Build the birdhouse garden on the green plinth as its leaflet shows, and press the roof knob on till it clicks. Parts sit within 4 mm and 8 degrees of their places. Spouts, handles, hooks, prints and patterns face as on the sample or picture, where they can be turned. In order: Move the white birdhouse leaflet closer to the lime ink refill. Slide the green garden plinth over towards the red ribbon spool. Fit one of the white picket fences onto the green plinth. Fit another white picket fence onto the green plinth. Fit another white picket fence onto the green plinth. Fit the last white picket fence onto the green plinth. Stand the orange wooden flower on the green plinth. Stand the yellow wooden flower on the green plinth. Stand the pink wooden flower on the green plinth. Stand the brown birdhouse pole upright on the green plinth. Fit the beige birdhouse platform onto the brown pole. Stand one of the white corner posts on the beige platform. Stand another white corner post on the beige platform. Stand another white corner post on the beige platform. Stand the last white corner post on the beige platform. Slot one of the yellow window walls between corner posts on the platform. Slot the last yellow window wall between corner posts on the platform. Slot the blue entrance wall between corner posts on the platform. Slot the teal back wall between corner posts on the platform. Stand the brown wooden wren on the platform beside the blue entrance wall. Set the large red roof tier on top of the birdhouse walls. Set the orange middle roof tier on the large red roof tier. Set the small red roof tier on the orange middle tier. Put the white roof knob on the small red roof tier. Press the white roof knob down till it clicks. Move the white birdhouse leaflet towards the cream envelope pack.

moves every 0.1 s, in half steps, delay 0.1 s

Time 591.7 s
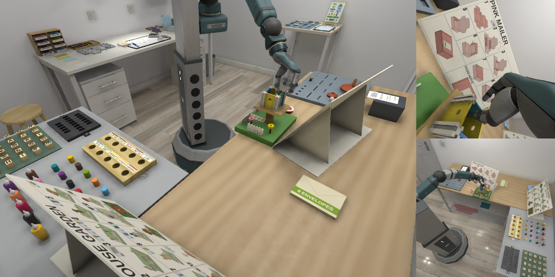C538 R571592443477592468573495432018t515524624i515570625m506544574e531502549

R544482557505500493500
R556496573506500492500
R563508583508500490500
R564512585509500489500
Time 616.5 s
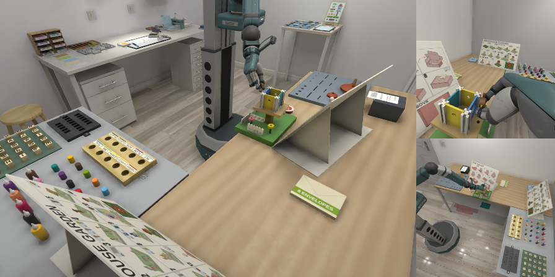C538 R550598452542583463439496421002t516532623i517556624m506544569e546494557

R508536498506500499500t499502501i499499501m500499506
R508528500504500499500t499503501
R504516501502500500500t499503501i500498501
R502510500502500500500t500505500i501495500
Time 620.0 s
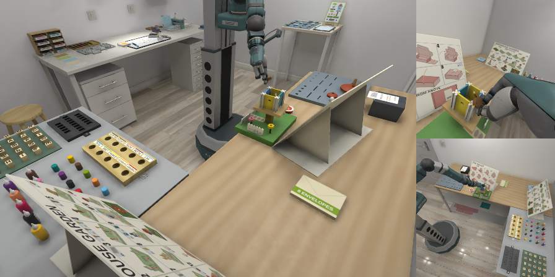C538 R557590459532591475458490410000t516535625i517550625m506544568e549484562

R542504524501470524500
R542510524501470524500
R541518522501470524500
R540526524501470524500
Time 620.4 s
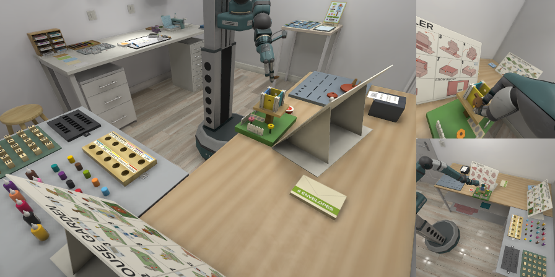C538 R565592464519596481481485403000t516535625i517550625m506544568e553483563

R540530524501470522500
R540530522499470523500
R540530522499470523500
R540528522499470523500
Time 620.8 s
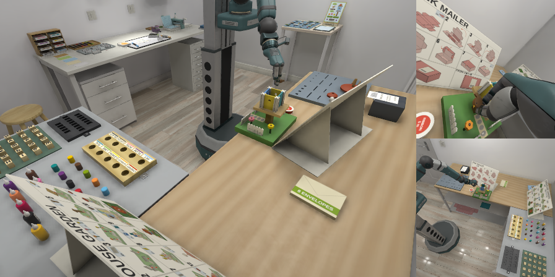C538 R573599469506598484506483402000t516535625i517550625m506544568e557485563

R538526523499470523500
R538526523499470523500
R538526523499470523500
R538526523499470523500
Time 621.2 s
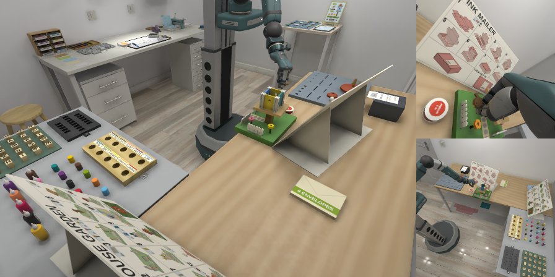C538 R580604474493598482530485406000t516535625i517550625m506544568e562487562

R536526523497468523500
R536526523497468523500
R538526523497470523500
R538524523496470521500
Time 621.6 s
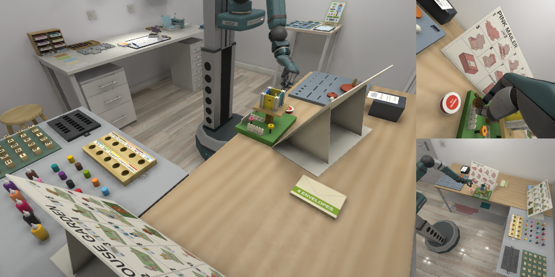C538 R587610478481595477553491416000t516535625i517550625m506544568e566489562

R538526523496470521500
R535526521496470521500
R535526521494468522500
R535526521494468522500
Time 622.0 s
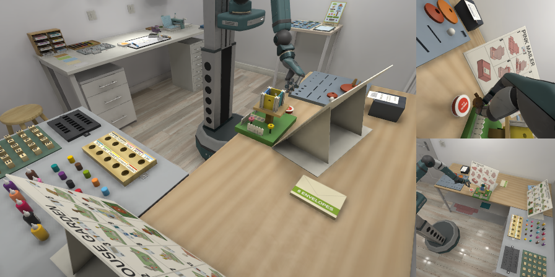C538 R594615482472591468572498430000t516535625i517550625m506544568e571492562

R535528521496468521500
R535528521494470522500
R535530521494470520500
R530540518496474517500
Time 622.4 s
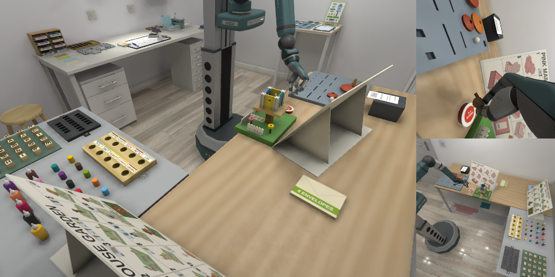C538 R600621487466584458585508448000t516535625i517550625m506544568e577495561

R524548515497480513500
R514544509497490507500
R507534503498496502500
R502520500
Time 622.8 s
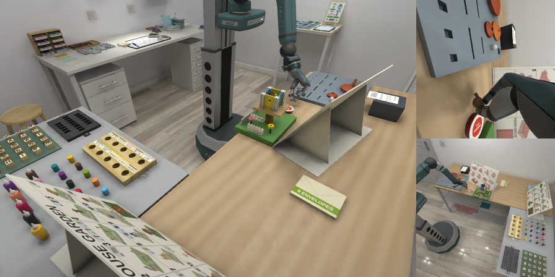C538 R604630488465581453589513457000t516535625i517550625m506544568e580502560

R500510500
hold
R500502502
hold
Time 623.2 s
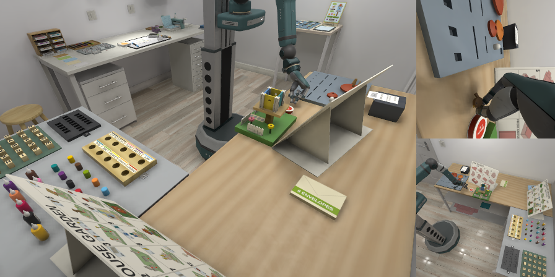C538 R604631488465581453589513457000t516535625i517550625m506544568e580504559

hold
hold
R500506500
R500512500
R500516500
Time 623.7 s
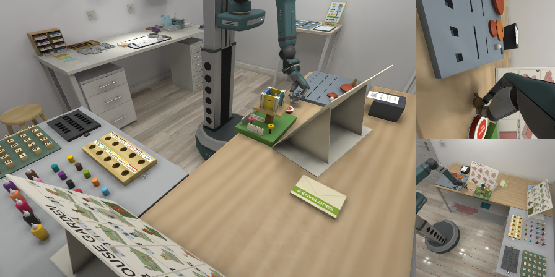C538 R604633488465581453589513457000t516535625i517550625m506544568e580505559

R500514500
R502508500
hold
R500502500
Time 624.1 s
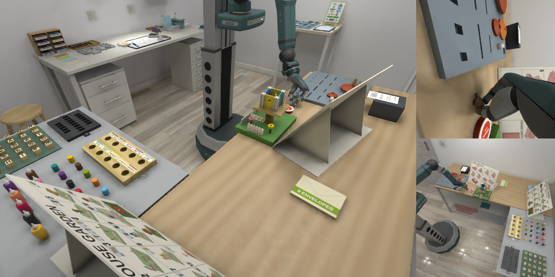C538 R604634488466581453589513457000t516535625i517550625m506544568e580507558

hold
hold
hold
Rt500503499
Rt499500500
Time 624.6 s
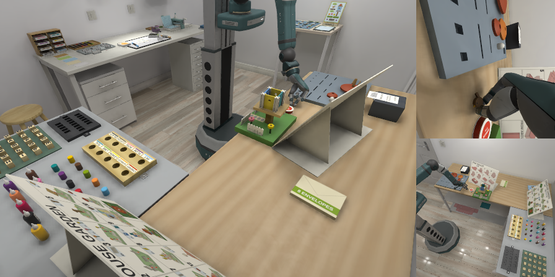C538 R604635488466581453589513457000t516535625i517550625m506544568e580507558

Rt500498500i500502501
Rt500496500i499505501
Rt500491499i498515501m500500502
Rt500481499i497527500m500500504
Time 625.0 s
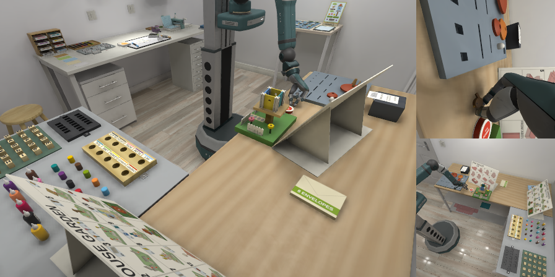C538 R604635488466581453589513457001t515532625i517551625m506544568e580507558

R500500500t500487500i498524498m500500505
Rt500496500i499523496m500500502
Rt500503500i500514497m500500502
hold
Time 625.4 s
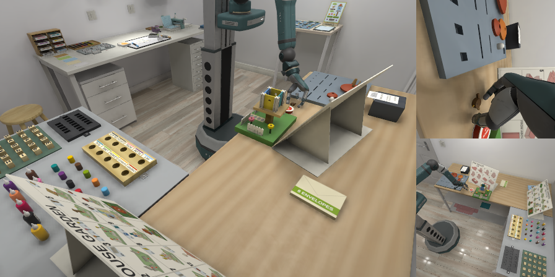C538 R604635488466581453589513456026t515519625i515577623m507544572e580507558

Ri500503500m500500502
Ri500499501
Ri501496502
Ri501494502
Ri501493502
